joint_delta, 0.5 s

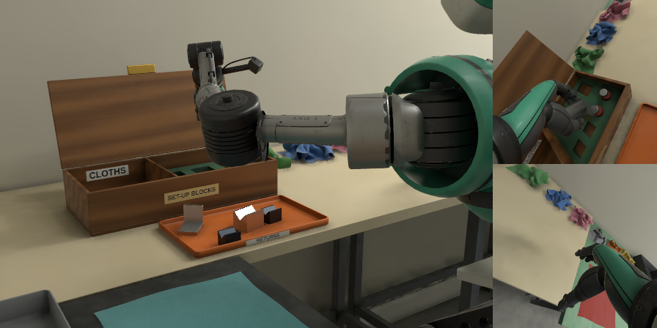R joints 34 120 -24 132 89 -43 39, 435 -347 135, 0 0 -100, 100 0 0, 96, tips 15 -12 123, 21 106 124, 4 106 125, -13 107 122, -28 104 102. L joints 94 49 -67 75 86 -70 -7, 656 251 151, -1 -1 -100, -86 51 0, 32, tips 14 -23 124, 23 -69 125, 6 -70 125, -10 -43 56, -22 -41 51. Torso joints 199. Base. Camera -450 814 434, 84 -48 -27, -50 -87 -1

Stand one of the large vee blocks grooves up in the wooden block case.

R502501498501500501499500 L524445474440394513664485t504463485i498519494m500517493r500500500l500500500 B500500500
